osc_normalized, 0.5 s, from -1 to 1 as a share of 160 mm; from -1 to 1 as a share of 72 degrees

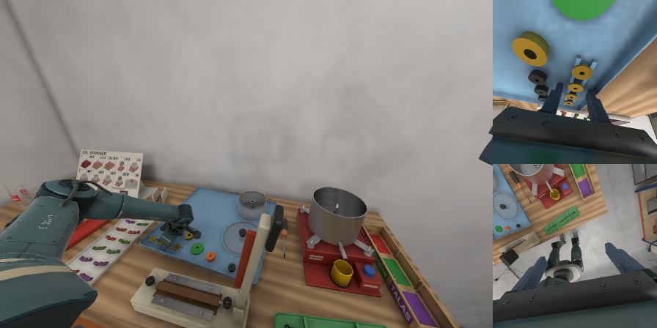R 370 -193 1387, 0 0 -100, 0 -100 0, 110. L 410 539 865, -7 53 -85, -99 -13 1, 44. Base. Head 25 25. Camera 113 39 1449, 82 38 -42, 42 -91 0

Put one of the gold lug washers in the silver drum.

[0.000, 0.000, 0.000, 0.000, 0.000, 0.000, -1.00, -0.002, 0.005, -0.005, 0.001, 0.000, 0.001, 0.98, 0.000, 0.000, 0.000, 0.000, 0.000]
